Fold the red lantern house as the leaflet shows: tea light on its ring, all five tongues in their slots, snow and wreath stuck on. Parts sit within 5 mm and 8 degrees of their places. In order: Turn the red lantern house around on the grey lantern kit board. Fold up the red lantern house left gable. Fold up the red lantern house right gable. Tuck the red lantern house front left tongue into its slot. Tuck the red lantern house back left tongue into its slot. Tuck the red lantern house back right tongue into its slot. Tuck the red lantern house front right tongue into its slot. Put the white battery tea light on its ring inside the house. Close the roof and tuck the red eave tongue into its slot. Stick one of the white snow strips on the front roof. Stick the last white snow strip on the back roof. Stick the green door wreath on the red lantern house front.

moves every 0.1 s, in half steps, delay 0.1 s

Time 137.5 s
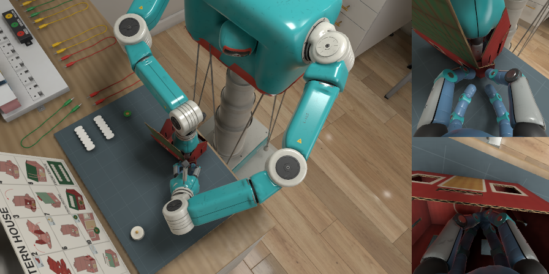C562 R494748369498600497519497402000t500497623i506500623m500504623r494500623e455682430 L495741352508557582574442534024t500519623i519500623m500481623r481500623e557693335

R515520519503512498500
R516518521503512498500
R514520522503512498500
Li499500500
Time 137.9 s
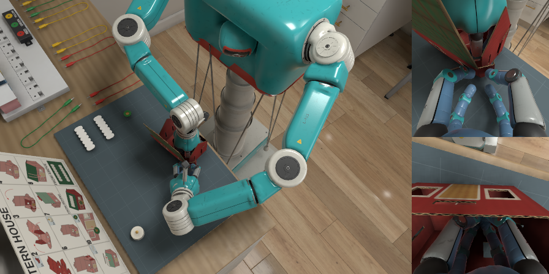C562 R495748371499600497511497401000t500497623i506500623m500504623r494500623e454683431 L495741352508557582574442534024t500519623i520500623m500481623r481500623e557693335

hold
hold
hold
L503498491498484501500t500496500i496500500m500504500r504500500
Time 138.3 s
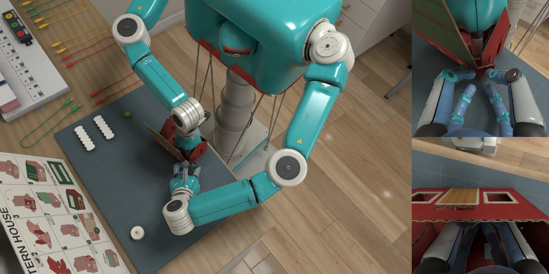C562 R495748372499600497509497400000t500497623i506500623m500504623r494500623e453683431 L495741352508557582574442534024t500519623i519500623m500481623r481500623e557693335

L508496480496466501500t500492496i487500494m500513494r513500494
L514494467490452499500t500485492i479500488m500522487r523500487e586490467
L515490461483444497500t500487493i481500489m500520489r520500489
L517484460481440493500t500492496i489500493m500512493r512500493
